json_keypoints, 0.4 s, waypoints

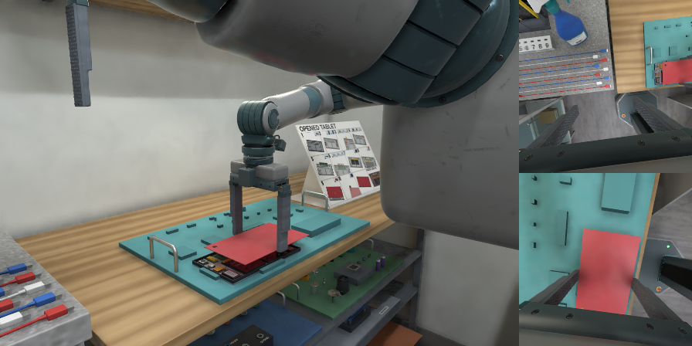R 458 -63 52, 0 -1 -100, -100 3 0, 123. L 439 367 349, 0 0 -100, 0 -100 0, 128. Base. Camera -35 497 345, 65 -74 -20, -75 -66 0
{"right": {"points": [457.8, -61.5, 171.7, 529.6, -65.4, 51.8, 386.3, -60.4, 51.6]}, "left": {"points": [439.4, 366.8, 469.1, 439.2, 292.9, 349.0, 439.0, 440.9, 349.1]}, "base": [0.0, 0.0, 0.000]}

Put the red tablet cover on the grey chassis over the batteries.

{"right": {"points": [457.9, -31.0, 157.1, 528.8, -34.0, 37.4, 388.0, -29.1, 36.8]}, "left": {"points": [439.3, 366.5, 469.4, 439.0, 292.4, 349.5, 438.8, 440.4, 349.4]}, "base": [0.2, 0.1, 0.000]}
